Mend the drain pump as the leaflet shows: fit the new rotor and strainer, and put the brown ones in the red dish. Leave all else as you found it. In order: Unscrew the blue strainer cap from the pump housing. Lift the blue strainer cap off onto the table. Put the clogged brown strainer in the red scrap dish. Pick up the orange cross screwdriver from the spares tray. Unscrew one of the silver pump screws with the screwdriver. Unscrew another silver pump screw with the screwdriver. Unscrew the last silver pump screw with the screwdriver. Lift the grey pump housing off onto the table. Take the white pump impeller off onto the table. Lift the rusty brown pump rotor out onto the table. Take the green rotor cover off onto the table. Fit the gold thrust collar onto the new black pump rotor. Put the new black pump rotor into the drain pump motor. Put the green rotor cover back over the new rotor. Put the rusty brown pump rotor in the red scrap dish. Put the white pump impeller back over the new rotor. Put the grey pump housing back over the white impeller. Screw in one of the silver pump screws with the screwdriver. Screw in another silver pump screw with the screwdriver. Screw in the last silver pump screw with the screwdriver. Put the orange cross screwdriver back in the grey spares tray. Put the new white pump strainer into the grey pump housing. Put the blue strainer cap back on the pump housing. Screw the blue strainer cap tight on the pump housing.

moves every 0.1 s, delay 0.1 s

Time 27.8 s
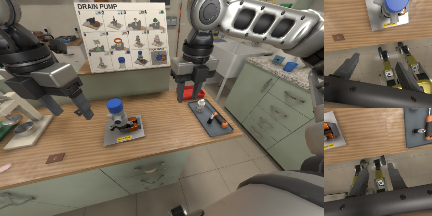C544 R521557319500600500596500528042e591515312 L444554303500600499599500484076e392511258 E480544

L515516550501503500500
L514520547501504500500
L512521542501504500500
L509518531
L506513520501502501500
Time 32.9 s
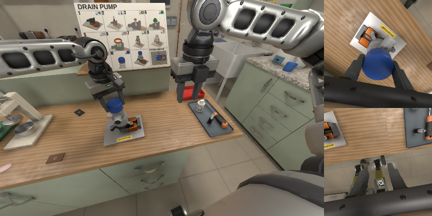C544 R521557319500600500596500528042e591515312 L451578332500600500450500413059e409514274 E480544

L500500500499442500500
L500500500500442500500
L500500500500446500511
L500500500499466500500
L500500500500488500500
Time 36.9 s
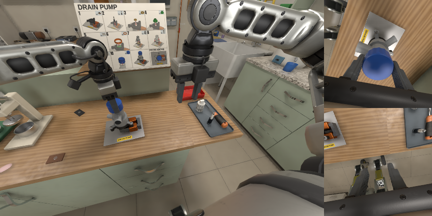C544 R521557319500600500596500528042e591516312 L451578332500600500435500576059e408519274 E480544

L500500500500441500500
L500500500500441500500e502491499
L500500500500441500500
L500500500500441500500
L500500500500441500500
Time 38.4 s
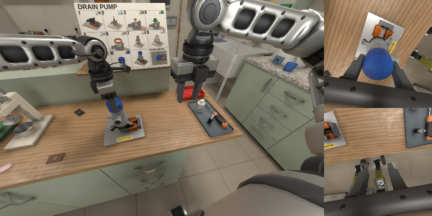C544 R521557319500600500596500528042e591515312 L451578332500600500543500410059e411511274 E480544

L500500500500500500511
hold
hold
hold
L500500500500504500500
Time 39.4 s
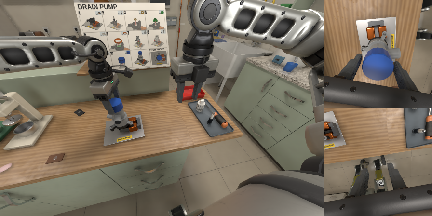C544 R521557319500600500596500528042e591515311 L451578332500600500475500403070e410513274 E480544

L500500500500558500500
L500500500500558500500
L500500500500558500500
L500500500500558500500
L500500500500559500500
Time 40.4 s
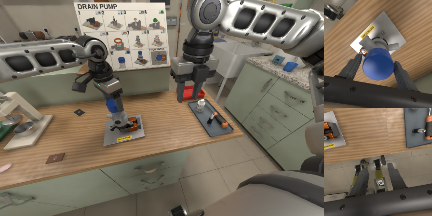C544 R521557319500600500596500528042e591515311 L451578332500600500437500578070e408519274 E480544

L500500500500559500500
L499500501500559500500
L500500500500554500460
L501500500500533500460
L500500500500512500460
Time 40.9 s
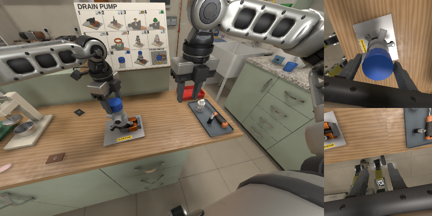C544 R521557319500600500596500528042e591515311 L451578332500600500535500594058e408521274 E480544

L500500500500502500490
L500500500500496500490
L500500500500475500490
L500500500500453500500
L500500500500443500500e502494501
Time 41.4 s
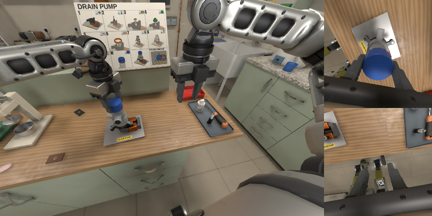C544 R521557319500600500596500528042e591515312 L451578332500600500504500600058e408521274 E480544

L500500500500442500500
L500500500500442500500
L500500500500442500500
L500500500500442500500
L500500500500441500500
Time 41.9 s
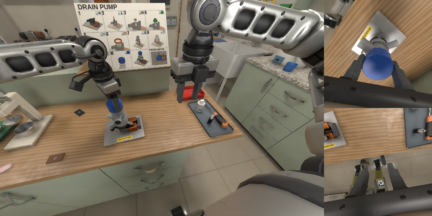C544 R521557319500600500596500528042e591516312 L451578332500600500419500558058e408519274 E480544

L500500500500441500500e502491499
L500500500500442500500
L500500500500442500500
L500500500500441500500
L500500500500441500500
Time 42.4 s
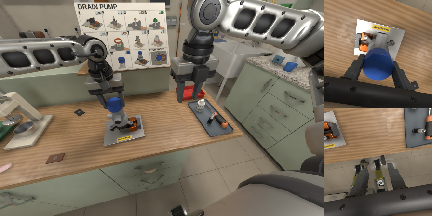C544 R521557319500600500596500528042e591515312 L451577332500600500412500453058e409515274 E480544

L500500500500442500500
L500500500500442500500
L500500500500442500500
L500500500500442500500
L500500500500445500500
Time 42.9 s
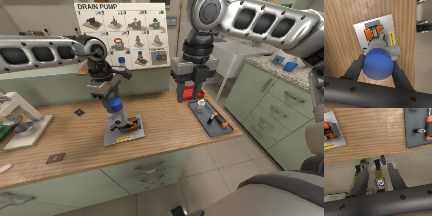C544 R521557319500600500596500528042e591515312 L451577332500600500502500400058e410512274 E480544

L500498500500466500500
L500497500500488500500
L500497500
hold
hold
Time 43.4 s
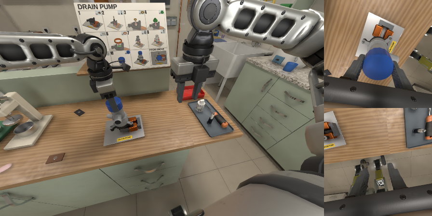C544 R521557319500600500596500528042e591515312 L451576332500600500543500410058e411511273 E480544

hold
L500491500500502500500
L500481500500506500500
L500477500500521500500
L499480499500537500500
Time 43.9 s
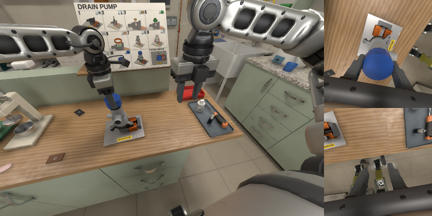C544 R521557319500600500596500528042e591515312 L451570332500600500529500404058e411508273 E480544

L498484495500546500500e496494495
L496489490500551500500
L495495485500553500500
L494500483500552500500
L494501482500552500500
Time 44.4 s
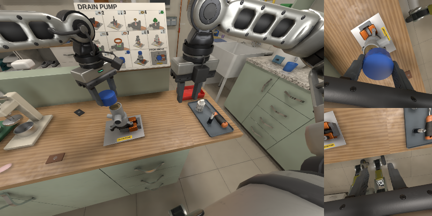C544 R521557319500600500596500528042e592515311 L449565325500600500432500427058e405508269 E480544

L494502482500553500500
L494502481500553500500
L493502482499553500500
L493503482499553500500
L494504483500553500500e487505489
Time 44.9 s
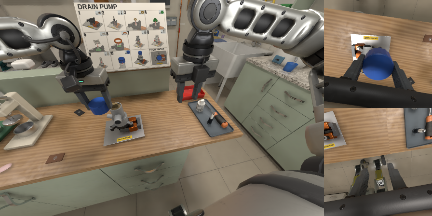C544 R521557319500600500596500528042e591515311 L446566316500600500400500509058e397512263 E480544

L495505484500552500500e488504489
L495505485500552500500
L495507486499553500500
L495509487499553500500
L495512487500553500500
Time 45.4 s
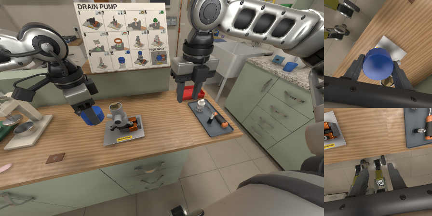C544 R521557319500600500596500528042e591515311 L442570307500600500463500593058e391516258 E480544

L495514488500553500500
L496516489500553500500e493509493
L497518490500553500500e493509493
L497520492500553500500e495510495
L498521493499552500500
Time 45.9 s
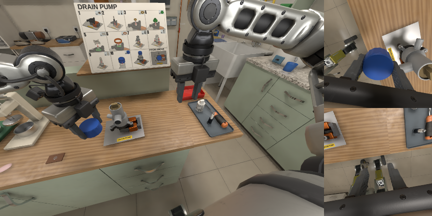C544 R521557319500600500596500528042e591515312 L441580302500600500559500581058e387522254 E480544

L498522494499552500500
L498522495500553500500
L498521496500552500500
L499522496500548500500
L499529496500534500500e498511499
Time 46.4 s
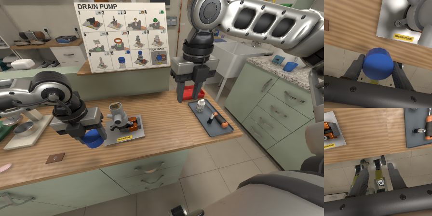C544 R521557319500600500596500528042e591515312 L440591299500600500600500508058e385529253 E480544

Re500500500 L499536496500520500500e500513499
L499541498500509500500
L500541499
L500532500
L500521500
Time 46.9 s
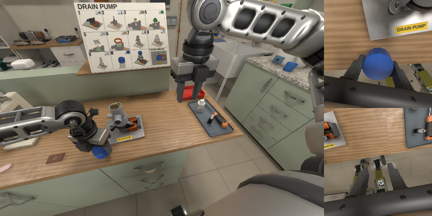C544 R521557319500600500596500528042e591515311 L439611298500600499599500489058e386538254 E480544

L500514500
L500510500
L500505500
L500501500500500500518
hold
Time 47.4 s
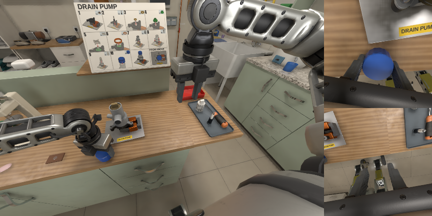C544 R521557319500600500596500528042e591515312 L439616298500600500599500489062e387540254 E480544

hold
hold
L500500500
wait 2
L500489500
L500476500
L500464500
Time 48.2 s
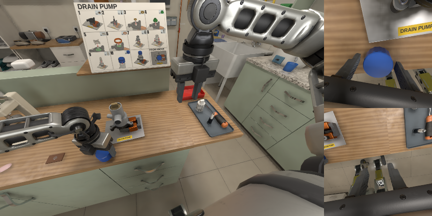C544 R521557319500600500596500528042e591515311 L439611298500600500599500489076e386538253 E480544

L500456498
L499453493500498500500
R498500500 L498453488500495500494
R490500502501500500500 L496454480500491500500e491476483
R479501504503500501500 L494456474499488500495e490477479
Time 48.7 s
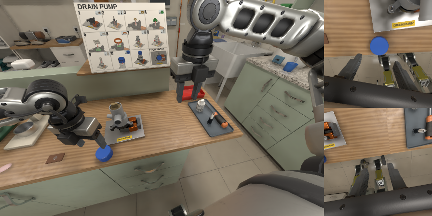C544 R519557319500600500596500528042e590515312 L438586293500600501600500497070e382526248 E480544

R466501507505500502500 L493458471499487500500e490480476
R457501509506501502500 L493458470500487500496
R452502510507500502500 L493458470500487500500
R451502510507500502500 L493458471499487500496
R451502510507500502500e456492509 L493460472499488500500
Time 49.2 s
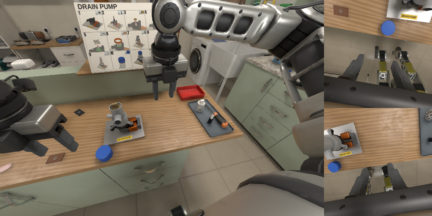C544 R493558324497599512596500528042e570512320 L434560275499600501597500523057e378517234 E480544

R451501510507500502500e456492506 L494464474499489499500
R451501510508500503500e456494503 L496473480499491499500
R451502510507500503500 L497482488499494500500
R452503511507500502500 L498491495
R452505510507500502500
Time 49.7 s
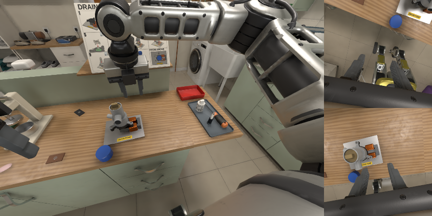C544 R469559329493597524596500528042e545509321 L433549268500600500594500534057e377512226 E480544

R456509509506500502500 L500500500
R463513507504500502500
R474513505
R484510504
R492506502
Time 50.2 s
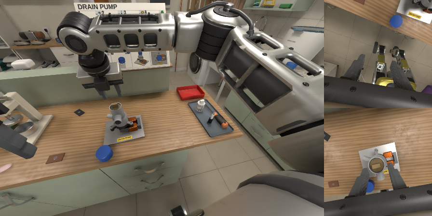C544 R452565332492595529596500527042e529513319 L433549268500600500594500534057e377512226 E480544

hold
hold
hold
R501507500500499500500e500499500
R500515500500498500500
R500518500500497500500
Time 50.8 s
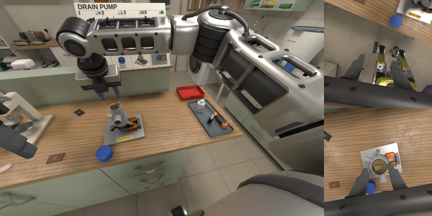C544 R451568332491595529596500529042e528514319 L433549268500600500594500534057e377512226 E480544

R500519500
R500516500500499500500
R500511499
R500506500
R500502500
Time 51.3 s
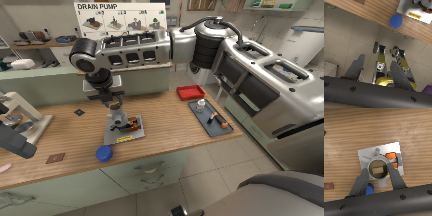C544 R451576332490595529595500531042e528518320 L433549268500600500594500534057e377512226 E480544

hold
R500499500500500500460
R500499500500500500460
R500500500500500500466
hold
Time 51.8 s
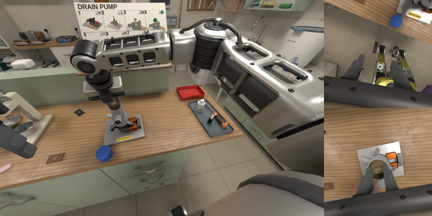C544 R451576332490595529595500531023e528518320 L433549268500600500594500534057e377512226 E480544

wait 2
R500491500
R500482500
R501476500
R501473500
R500468500
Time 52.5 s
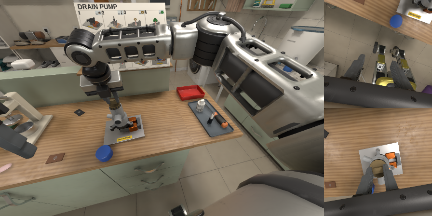C544 R451566332490595529595500531023e529514319 L433549268500600500594500534057e377512226 E480544

R503465502e502480495
R515471512500501500500
R530482525500502500500
R542497535500503500500
R548508539500504500500
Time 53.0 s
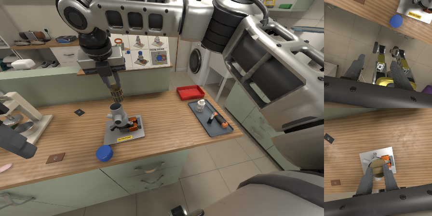C544 R460554340491595529596500529023e540508320 L433549268500600500594500534057e377512226 E480544

R550513540500505500500e543509507
R550513541500505500500e541507503
R550513541500504500500
R550513541500504500500
R550512541500505499500
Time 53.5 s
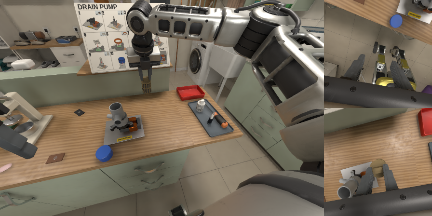C544 R490561364493595530598501521023e562514322 L433549268500600500594500534057e377512226 E480544

R550513541500505499500
R550514540501505500500e523509497
R549516539501504500500e519508497
R544517536500503500500e513511498
R540518533500503500500e508510499
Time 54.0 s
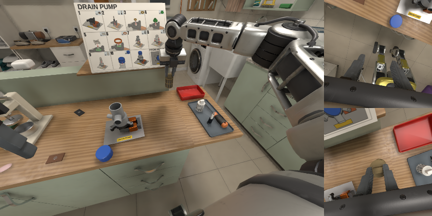C544 R517570386496595530599500513023e573521321 L433549268500600500594500534057e377512226 E480544

R537520531
R537522529501502500500
R534527527
R530531525500502500500
R519537517
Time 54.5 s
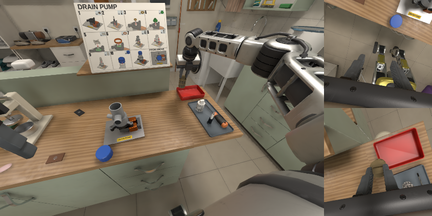C544 R536584402497595530600501509023e573528322 L433549268500600500594500534057e376512226 E480544

R508540508
R502533502
R500522500
R499515500501500500500
R499511499
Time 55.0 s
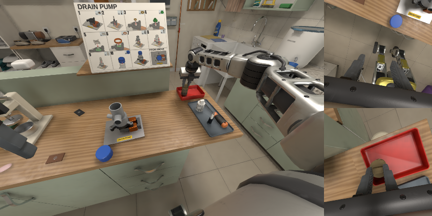C544 R538599404497595531600500509023e571536322 L433549268500600500594500534057e377512226 E480544

R500505500
R500502500500500500517
hold
hold
hold
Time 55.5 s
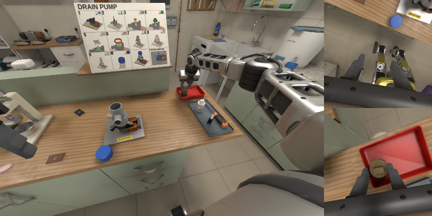C544 R538601404497595531600500509040e571537322 L433549268500600500594500534057e377512226 E480544

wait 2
R501488500e502492500
R501476499e504485501
R505467494499500500500
R509466486498499499500
R519476474496497499500
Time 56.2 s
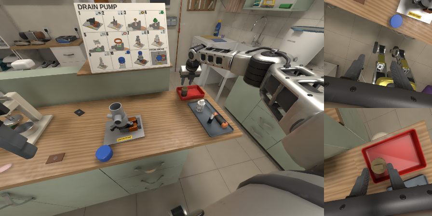C544 R540590402497595530600500509040e576530321 L433549268500600500594500534057e377512226 E480544

R528490462493496499500
R533499457492496499500
R532502456493495499500e540497476
R532505455493495499500e538497473
R532508455492495499500
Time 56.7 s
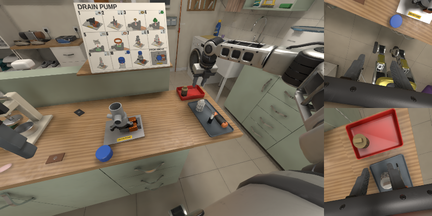C544 R555586381498598519599499517040e598528308 L433549268500600500594500534057e377512226 E480544

R532512455491495499500
R531515457491495498500
R530516459492496498500
R527515463492496499500
R520511472494497499500
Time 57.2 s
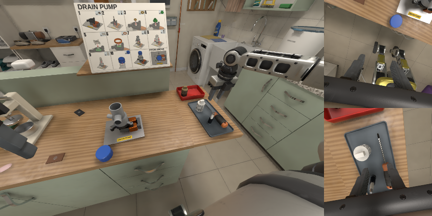C544 R573593356499600504597500526040e613530293 L433549268500600500594500534057e377512226 E480544

R513507482496498499500
R507504491
hold
hold
hold
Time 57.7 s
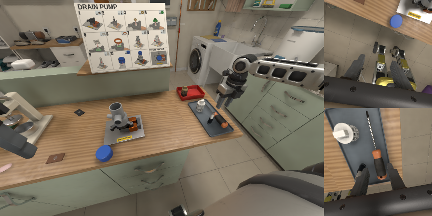C544 R577595351500600500596500528040e615531290 L433549268500600500594500534057e377512226 E480544

R500509500
R500519500
R500528501
R500533501
R500530500
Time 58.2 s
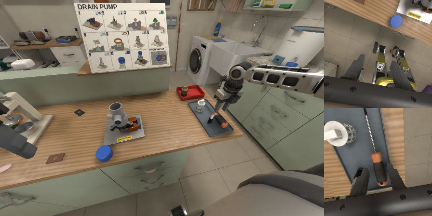C544 R577607351500600500596500528040e614533292 L433549268500600500594500534057e377512226 E480544

R499524500
R500517500
R500513500
R500507500
hold
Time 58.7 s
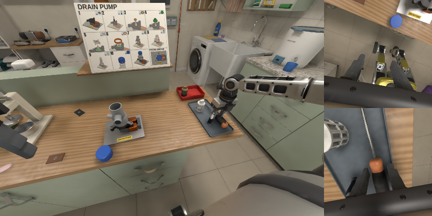C544 R577616351500600500596500528040e612535294 L433549268500600500594500534057e377512226 E480544

hold
R500499500500501500460
hold
R500500500
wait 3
R500489500
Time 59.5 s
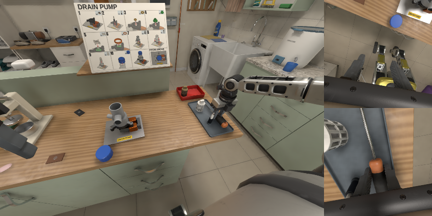C544 R577616351500600500596500527029e612535294 L433549268500600500594500534057e377512226 E480544

R500476500
R500463500
R498455500
R493452498499501501500
R485455494497503501500e499490502 Le500500500
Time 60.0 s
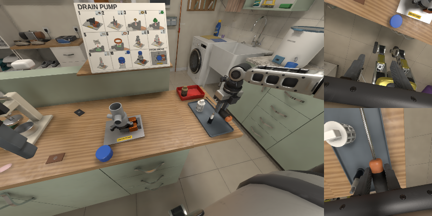C544 R576596351499600500596501526029e615532290 L433549268500600500594500534057e377512226 E480544

R472462489493511503500
R461468485490519505500
R454475482488521506500
R451478482488520506500
R451479482488520506500
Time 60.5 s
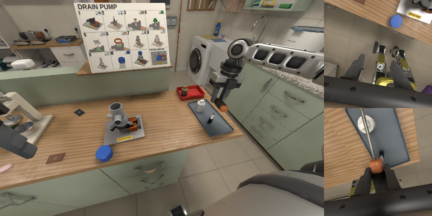C544 R555579342489598484599511494029e609528297 L433550268500600500594500534057e377512226 E480544

R451479482489521506500e487492514
R450479482489521506500
R450480482489521506500 L501500501501500499500
R450482483489521506500 L506498510502500495500
R449483483489521507500 L513495521503500490500
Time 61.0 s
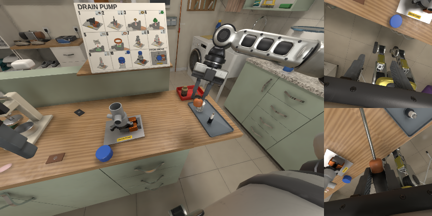C544 R530569333472592473589515458029e602525305 L433549268501600501594499534057e377513226 E480544

R448485483489520507500 L518493530505500486500
R448487483489519506500e485494512 L522493535506499484500e502502511
R448488483490518505500e483493512 L523492536507500482500e502502510
R448489484490518505500e483495512 L523491537507500482500
R448491483490518506500e481496512 L523491537507500482500
